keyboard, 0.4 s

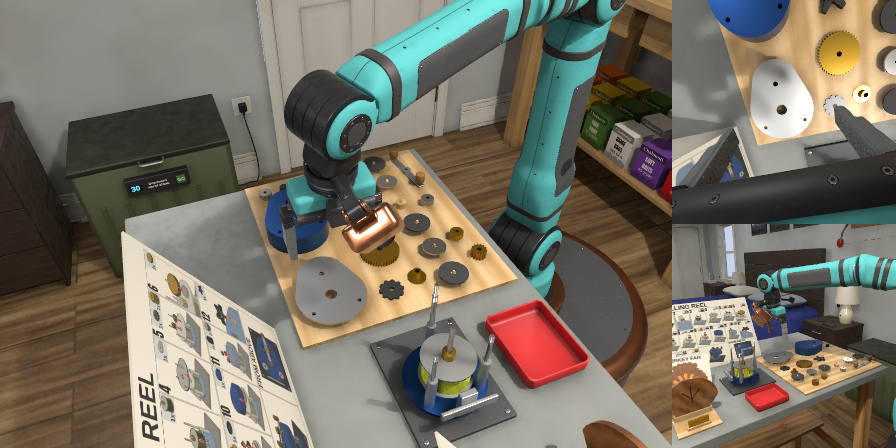R -29 523 555, -4 99 12, 94 0 34, 110. Camera 1510, -3 66 75, 100 4 0

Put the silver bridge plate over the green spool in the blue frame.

> a6 f47 w7 i1
